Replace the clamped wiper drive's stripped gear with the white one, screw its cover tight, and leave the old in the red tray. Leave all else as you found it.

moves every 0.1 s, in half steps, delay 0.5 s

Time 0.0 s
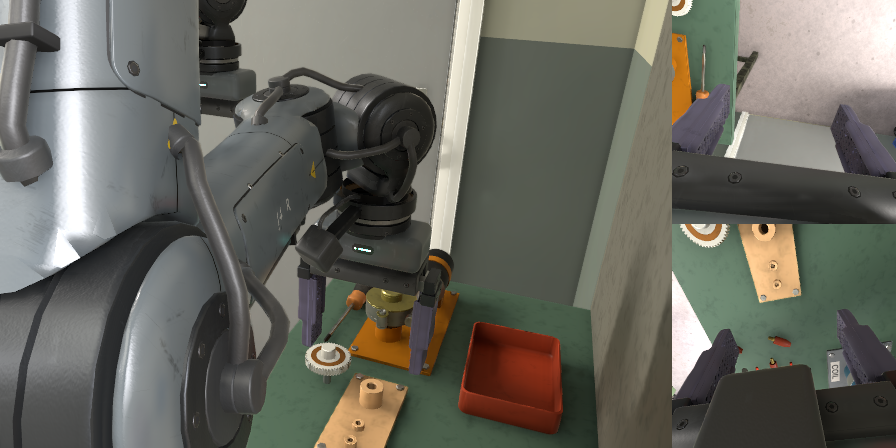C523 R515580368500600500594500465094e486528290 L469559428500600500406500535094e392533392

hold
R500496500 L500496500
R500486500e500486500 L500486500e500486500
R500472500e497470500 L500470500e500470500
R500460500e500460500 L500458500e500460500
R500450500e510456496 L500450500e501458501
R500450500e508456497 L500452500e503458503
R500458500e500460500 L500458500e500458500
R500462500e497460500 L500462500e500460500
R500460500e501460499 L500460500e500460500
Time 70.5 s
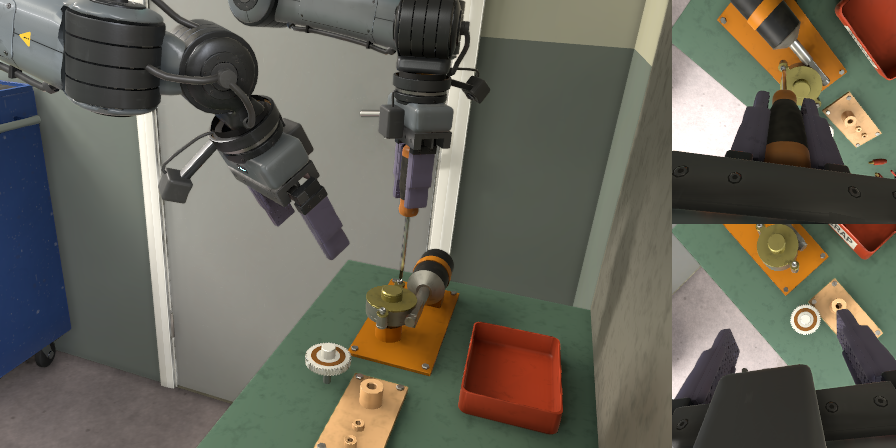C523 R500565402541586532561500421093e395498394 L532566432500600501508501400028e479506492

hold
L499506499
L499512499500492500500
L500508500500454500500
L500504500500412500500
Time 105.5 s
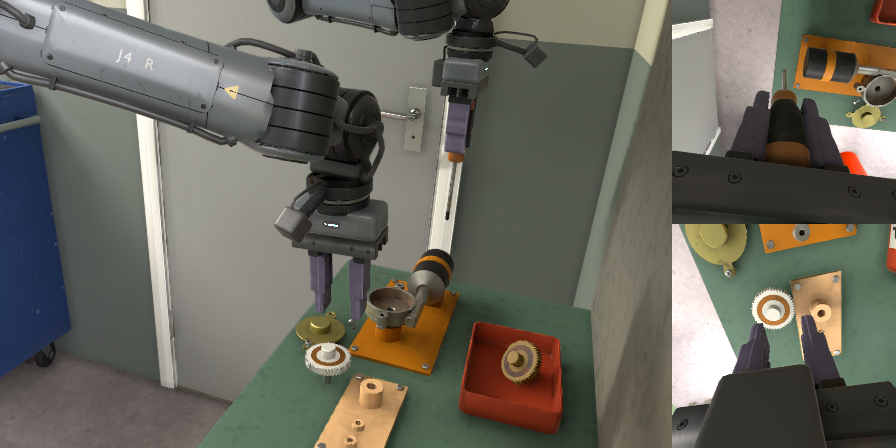C523 R509587398504600501594497466032e431504366 L552556464500600501460501408028e489504514

hold
R501512499500500500497
R501526499
R501540499
R500546497
R499540499
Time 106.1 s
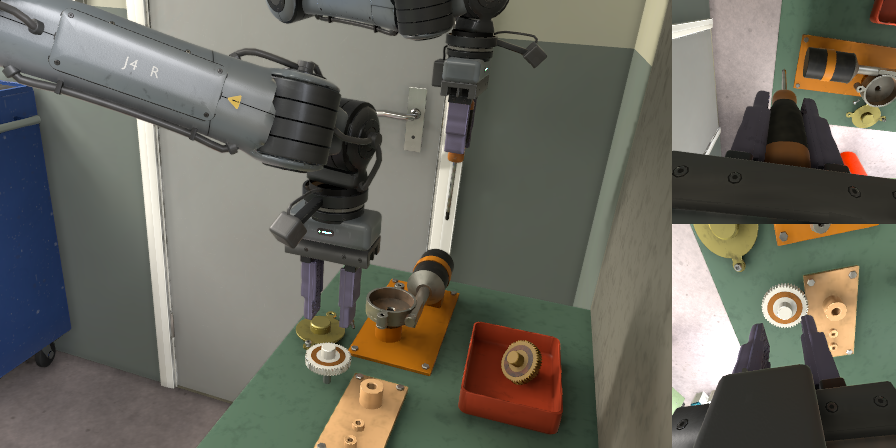C523 R507590398500600500594500465032e432505368 L552556464500600501460501408028e489504514

R500530500
R500516500
hold
hold
R500500500500500500471
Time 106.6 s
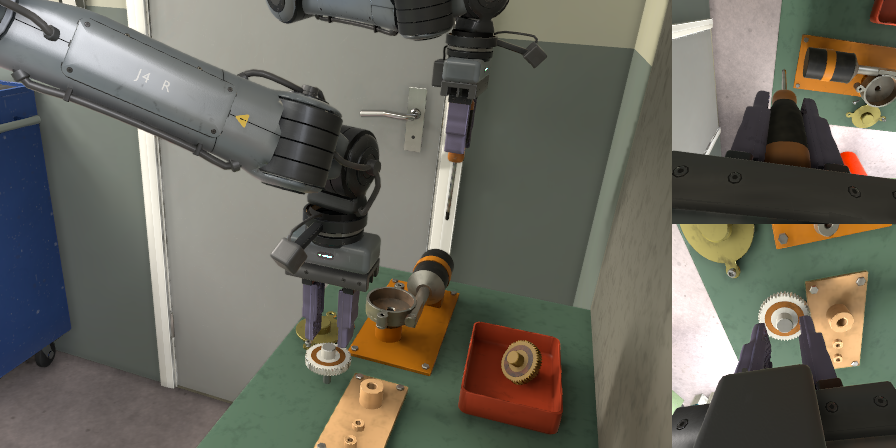C523 R507598398500600500594500466029e435504366 L552556464500600501460501408028e489504514

hold
hold
hold
hold
hold
hold
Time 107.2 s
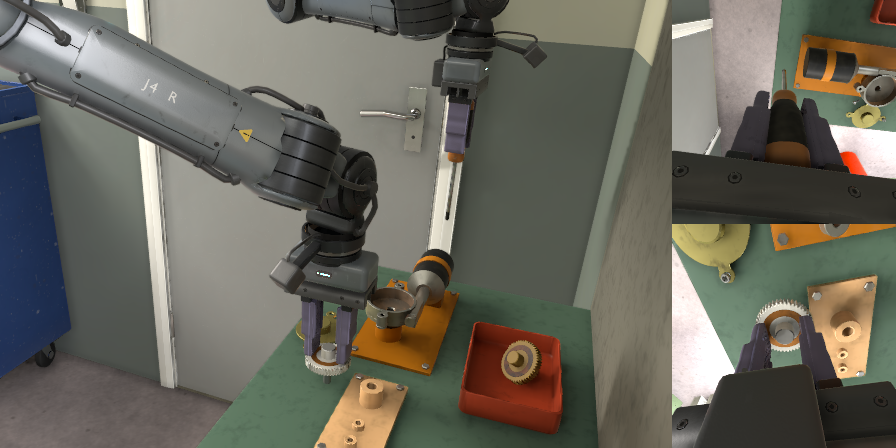C523 R507602398500600500594500465029e437504366 L552556464500600501460501408028e489504514

hold
R501488501
R501472501
R500448500
R501430501501500501500
R509422511
R522428526
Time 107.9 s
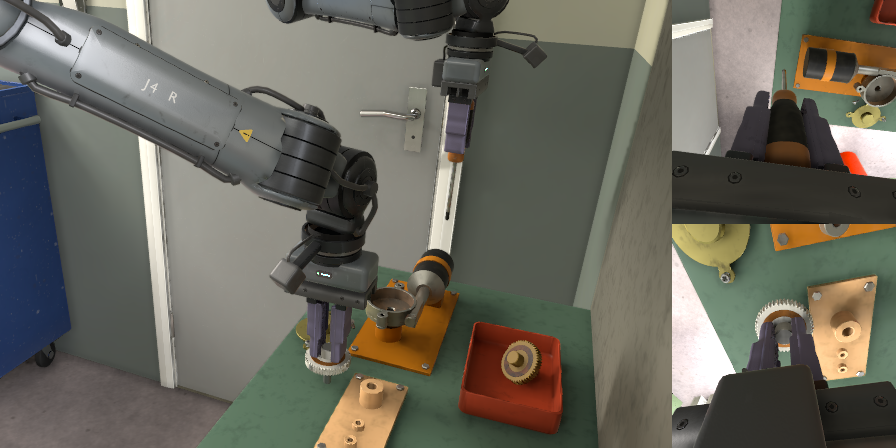C523 R507602398500600500594500465015e437504366 L552556464500600501460501408028e489504514

R542458549
R558486567
R565500577
R564506575
R551516560
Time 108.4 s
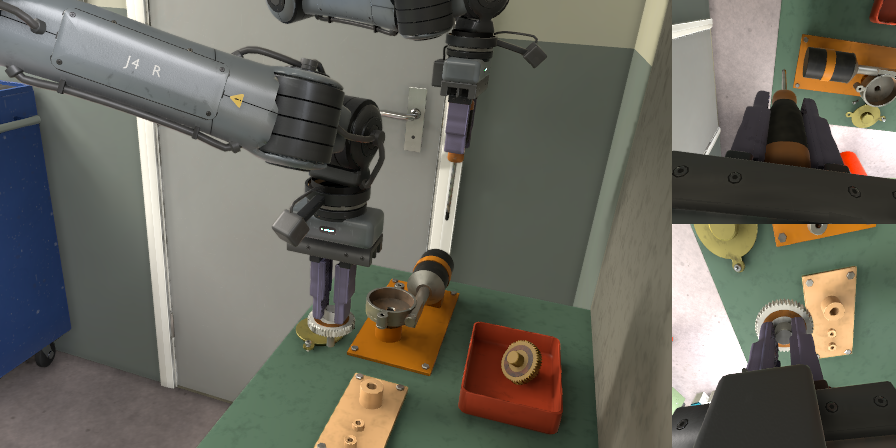C523 R508587399500600501594500466015e432505369 L552556464500600501460501408028e489504514

R536524543
R519528524
R506526508
R500514500
R499504499
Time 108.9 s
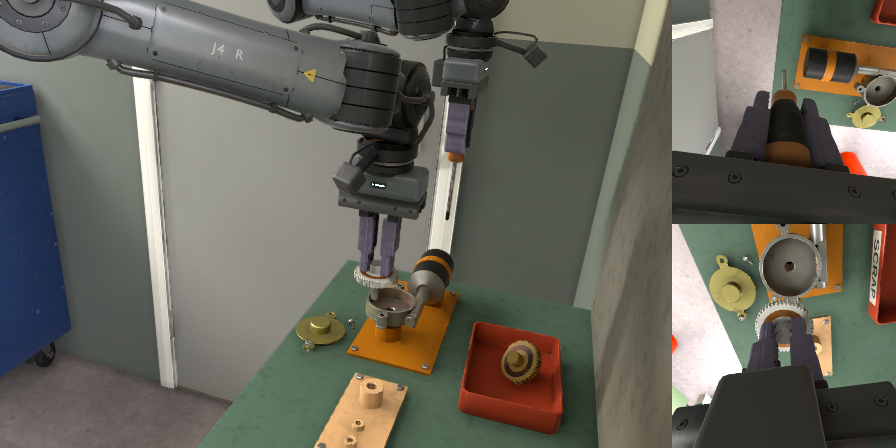C523 R523582416499600500594501466015e448505380 L552556464500600501460501408028e489504514

hold
hold
R499506499
R499514499499500499500
R500520500
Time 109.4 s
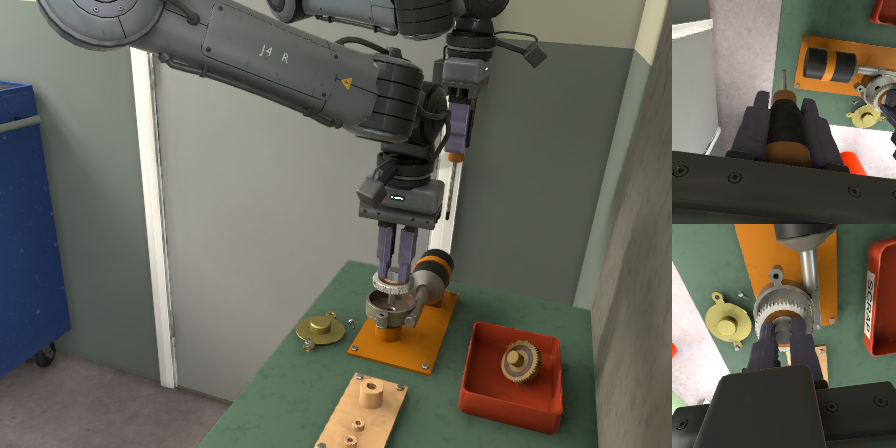C523 R528589422499600500594501465015e456503382 L552556464500600501460501408028e489504514

R500524500
R501528499
R500530500
R500522500
R500512500
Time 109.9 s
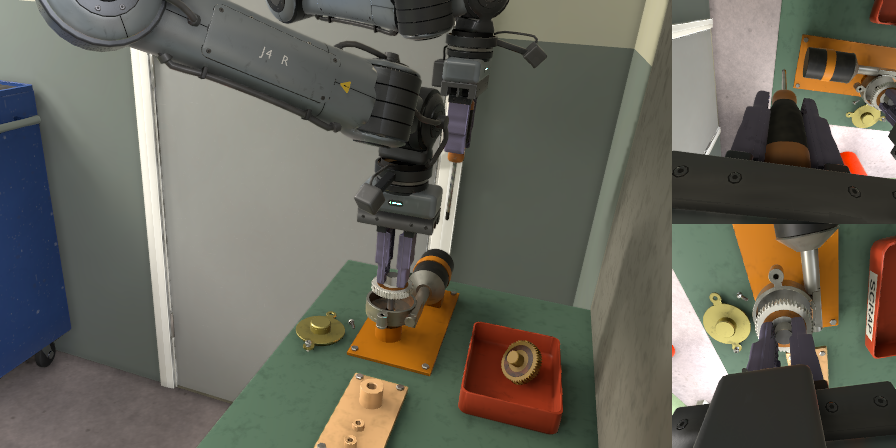C523 R527591422500600500594500466015e457503382 L552556464500600501460501408028e489504514

R501506499
hold
R500502500
hold
R500502500500500500512
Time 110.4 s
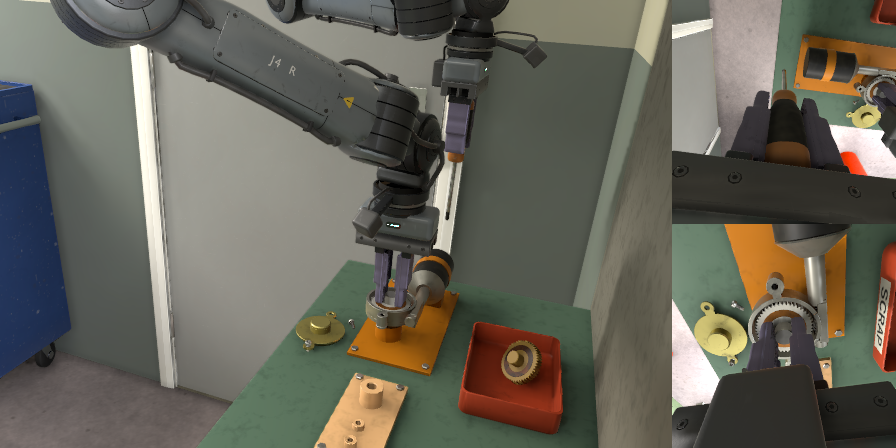C523 R528598422500600500594500466015e460502382 L552556464500600501460501408028e489504514

hold
hold
hold
hold
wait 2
R500490500
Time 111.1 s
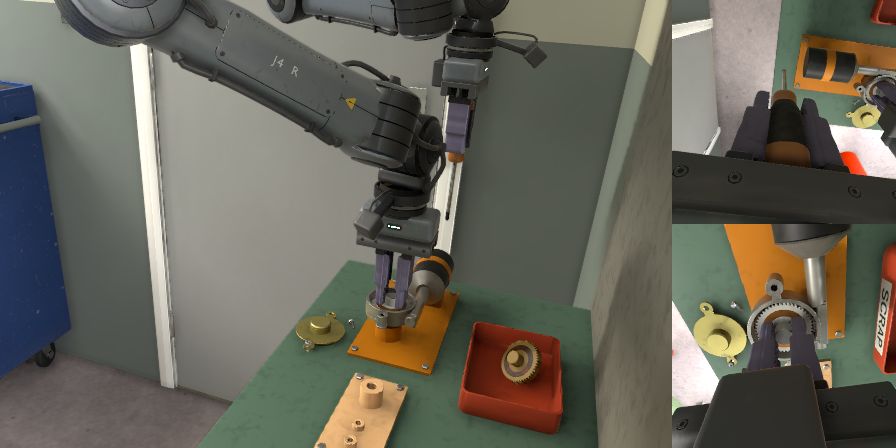C523 R528598422500600500594500466015e460501383 L552556464500600501460501408028e489504514

R499478501500500500515
R492464500
R479458502
R448476505
R419498506
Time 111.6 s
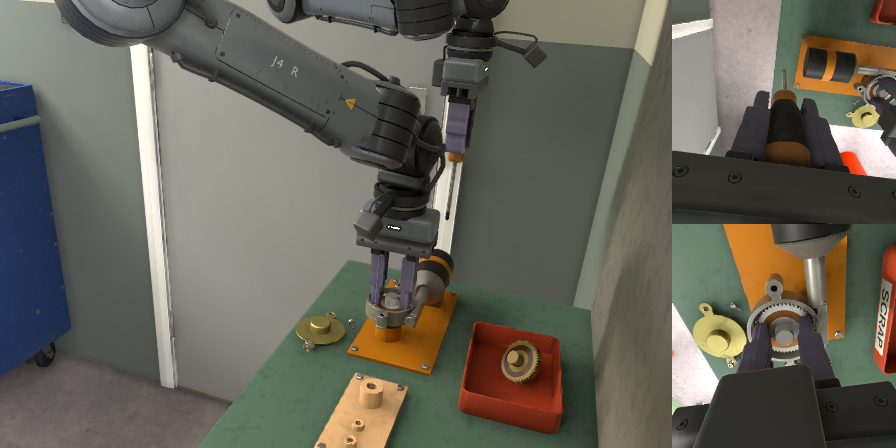C523 R528598422500600500594500466027e460501383 L552556464500600501460501408028e489504514

R410514507
R419522506
R448538505
R476552502
R496544501
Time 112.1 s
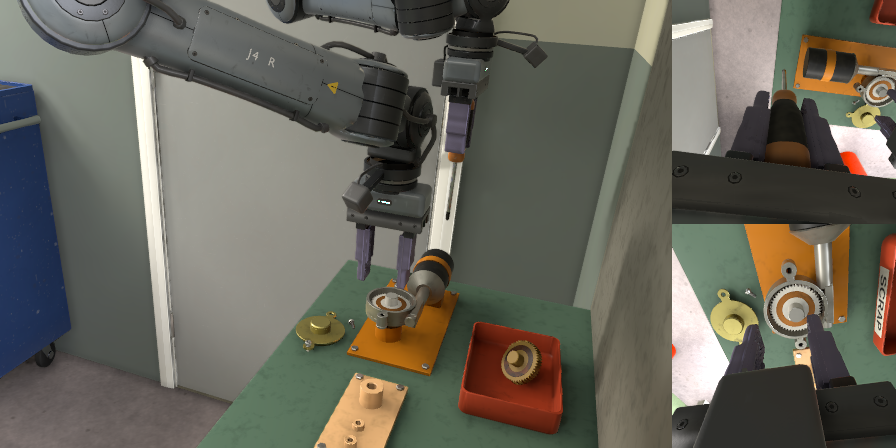C523 R522590423500600500594500466042e452504380 L553556464500600501460501408028e489504514

R501528501
R500514500
hold
hold
hold
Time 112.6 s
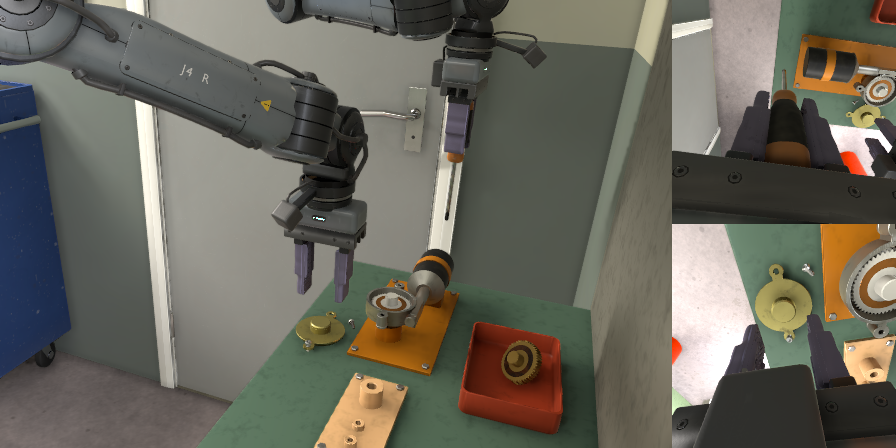C523 R504600424500600500594500466042e443505375 L552556464500600501460501408028e489504514

R500506500
R500516500
R500526500
R500530497
R500526497
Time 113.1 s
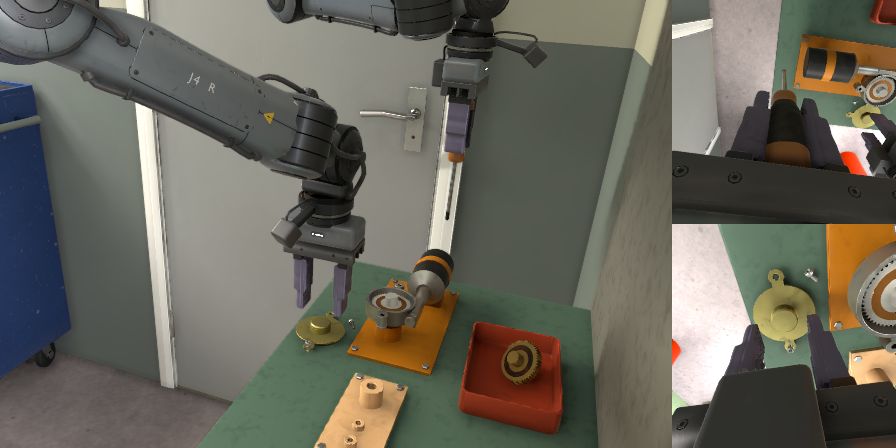C523 R504603424500600500594500466042e444505375 L552556464500600501460501408028e489504514

R500518500
R500510500
hold
hold
R500500500501500499460
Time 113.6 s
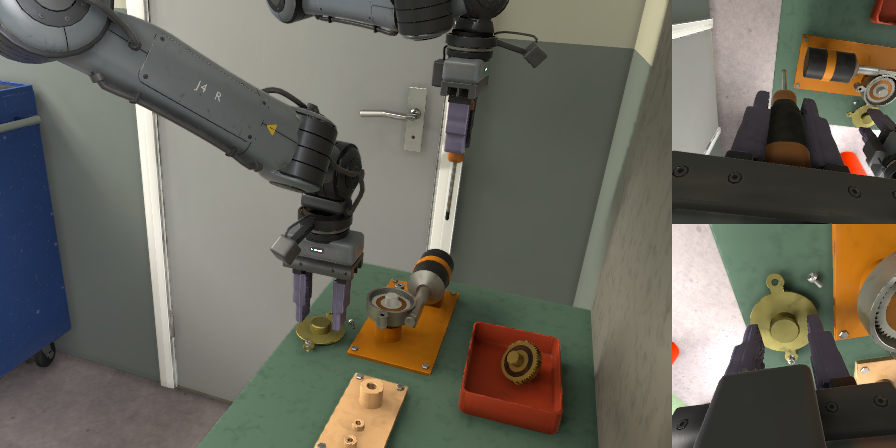C523 R504608424500600500594500466042e446505376 L552556464500600501460501408028e489504514

R500500500500500500460
R499500499500500500460
hold
hold
R500500500500500500469
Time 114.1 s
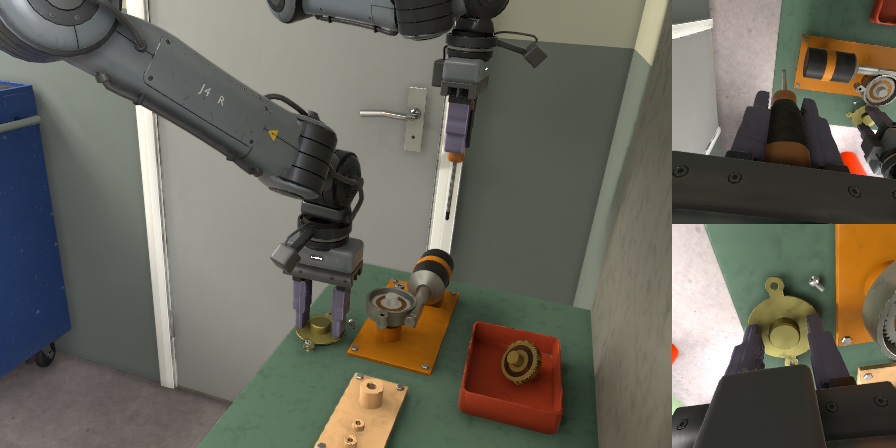C523 R504610424500600500594500466042e447505377 L552556464500600501460501408028e489504514

hold
hold
hold
hold
hold
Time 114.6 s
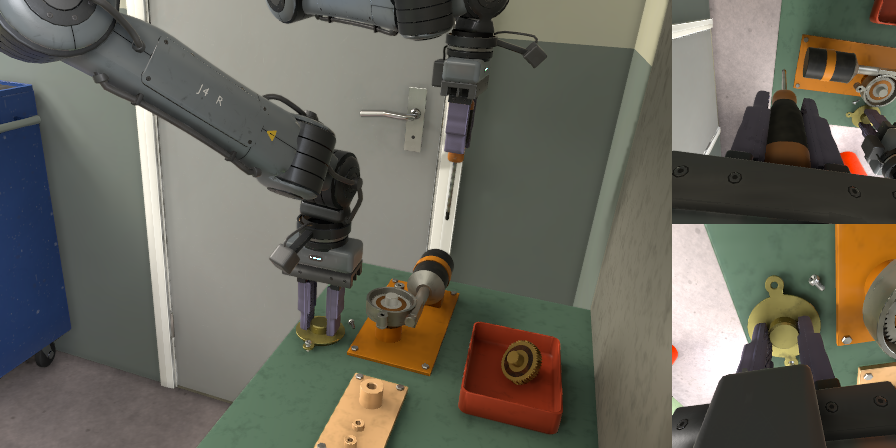C523 R504610424500600500594500466027e447505377 L552556464500600501460501408028e489504514

R499488501
R500474503
R500452500
R503432500
R510418498
R523418500
R555448498
R586484497
R598500497
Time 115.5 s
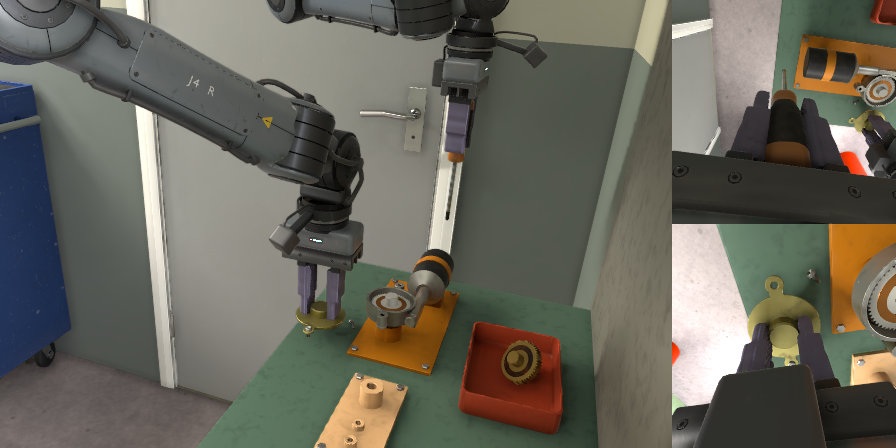C523 R504600424501600500594500466027e442505374 L552556464500600501460501408028e489504514

R585506496
R549514498
R518520498
R501516499
hold
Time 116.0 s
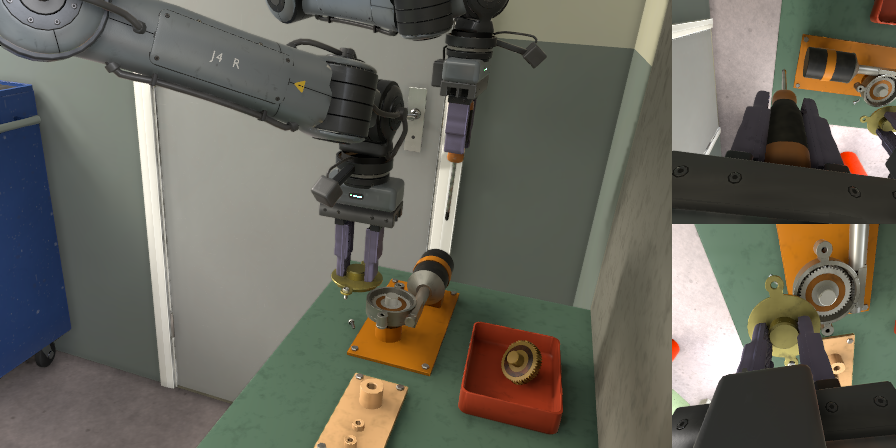C523 R521589423500600500594500466027e450504380 L552556464500600501460501408028e489504514

hold
hold
R497502500
R499504499500502500500
R500508500
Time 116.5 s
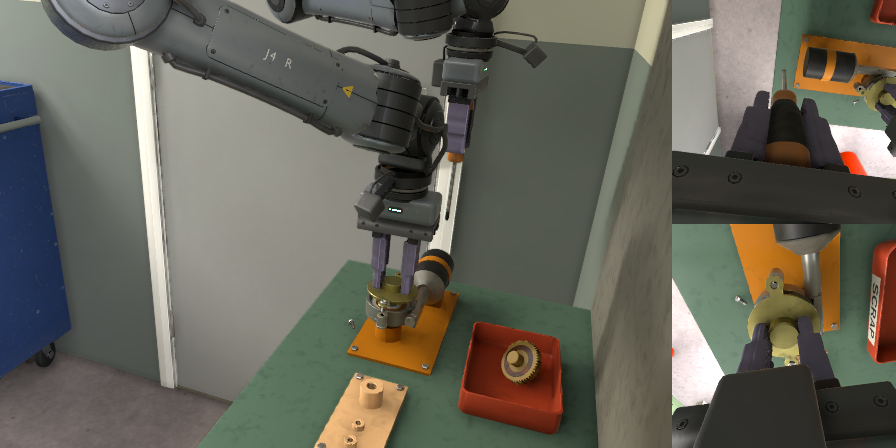C523 R528592423500600500594500466027e458502382 L552556464500600501460501408028e489504514

R500508500
R500508500
R499510499
R500508500
R500508500
R500506500
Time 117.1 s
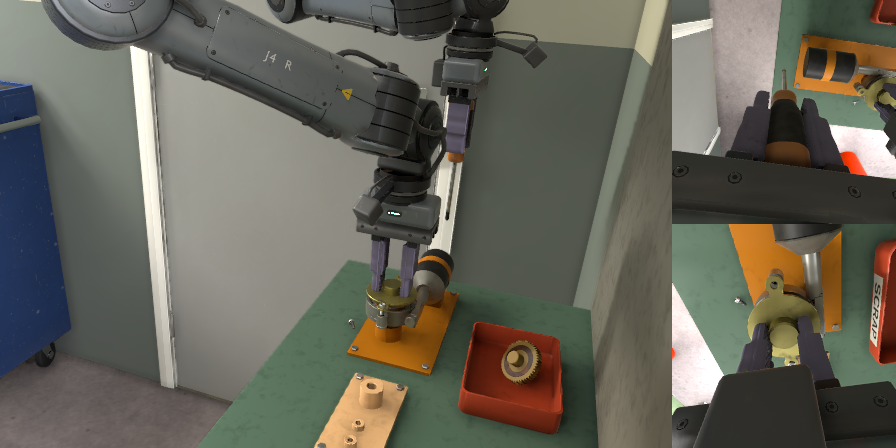C523 R528594422500600500594500465027e458502382 L552556464500600501460501408028e489504514

hold
hold
R500504500500500500513
hold
hold
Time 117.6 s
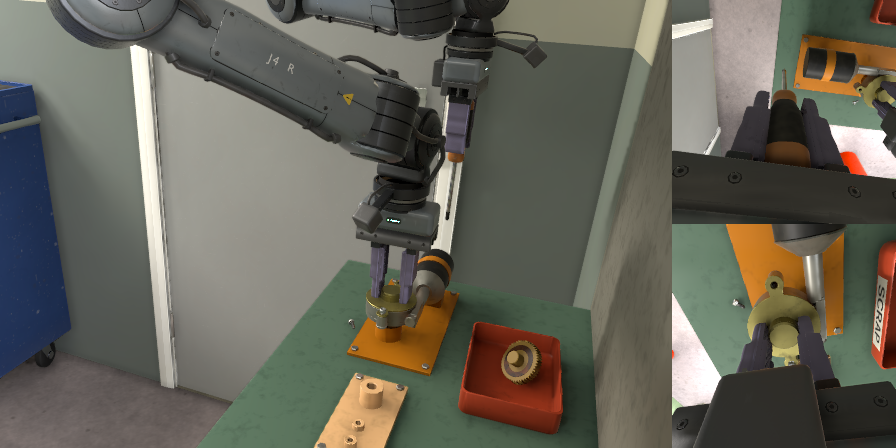C523 R528596422500600500594500465027e459502382 L552556464500600501460501408028e489504514

hold
R500502500
hold
R500494500
R500482500
R497472503500504500477
R490466507500508500500
R482472513500516500500
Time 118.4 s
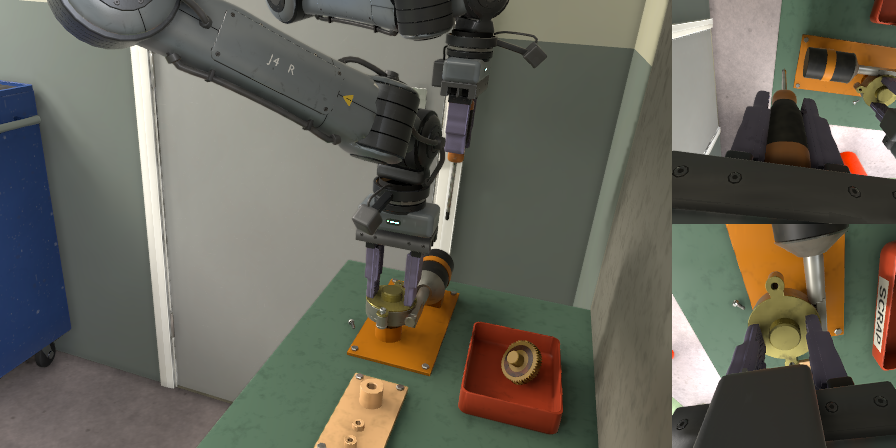C523 R528596422500600500594500465040e459502382 L552556464500600501460501408028e489504514

R474488522500528500500
R468502527500534500500
R465506528499534501500
R467504526500532500500
R471504525500530500500
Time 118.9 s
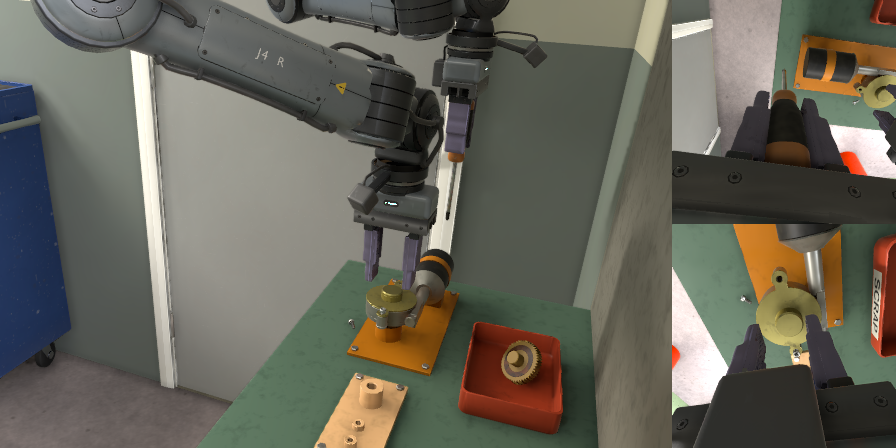C523 R525589424501600500591500459040e454503382 L552556464500600501460501408028e489504514

R475504520500524500500
R485502516500516500500
R490502507500534500500
R497500503500570500500
R500500500500596500500
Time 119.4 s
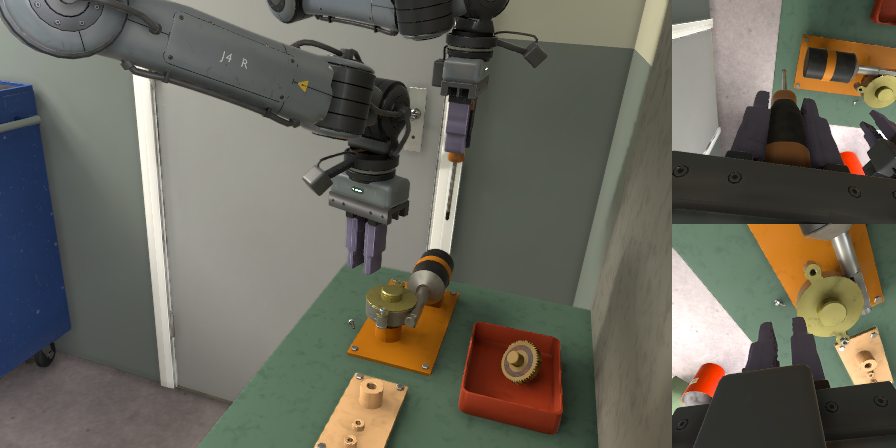C523 R516590431500600500574500432017e446505385 L552556464500600501460501408028e489504514

R501500501500604500500
R501500501500604500500
R500500500500602500500
R500500500499602499500
R501500499499604499500
